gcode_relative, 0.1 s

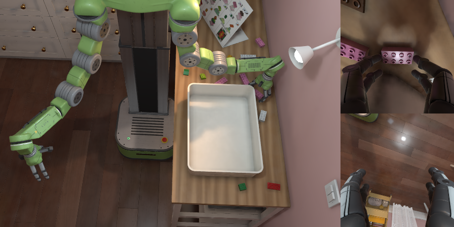R 587 -436 158, 0 0 -100, 94 35 0, 126, tips 18 -74 147, 18 74 147, -18 74 147, -18 -74 147. L 68 649 28, 14 -15 -98, 70 72 -1, 65, tips 18 40 147, 18 -41 146, -18 -41 146, -18 41 147. Base. Camera 1098 151 1648, -48 0 -88, -4 100 3

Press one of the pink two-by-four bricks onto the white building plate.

T2 G91 G1 X0.1 Y-0.3 Z-1.5 A0.0 B0.0 C0.0 S44.3
T2 M100 (thumb) 0.0 -2.8 0.0
T2 M100 (index) 0.0 1.9 0.0
T2 M100 (middle) 0.0 1.9 0.0
T2 M100 (ring) 0.0 -1.9 0.0
